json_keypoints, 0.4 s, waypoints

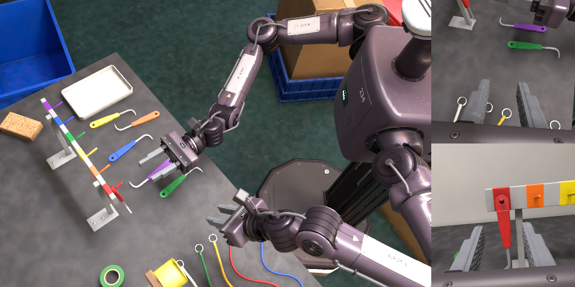R 653 186 172, 75 65 7, 66 -76 -1, 44. L 473 307 201, 59 -36 -72, -61 -79 -11, 32. Camera 528 615 1088, -4 -49 -87, -100 -4 7
{"right": {"points": [562.5, 107.9, 162.8, 632.1, 210.3, 172.0, 673.8, 162.1, 171.6]}, "left": {"points": [401.9, 350.3, 287.1, 457.3, 286.4, 198.1, 488.8, 327.0, 203.6]}}

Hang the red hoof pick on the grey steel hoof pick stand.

{"right": {"points": [545.6, 93.9, 177.3, 615.2, 196.6, 183.5, 657.0, 148.5, 183.4]}, "left": {"points": [401.9, 350.8, 287.0, 457.3, 286.9, 198.1, 488.8, 327.5, 203.5]}}
